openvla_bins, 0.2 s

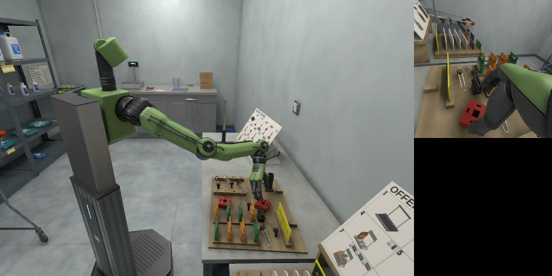R 265 260 977, 26 95 15, -61 28 -74, 76, tips 15 1 124, 24 92 125, 6 92 125, -10 41 66. Base. Camera 1579, 1 -91 -42

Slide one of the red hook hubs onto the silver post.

127 130 127 126 132 129 201 128 128 128 128 128 128 128 128 128 128 128 128 128 128 128
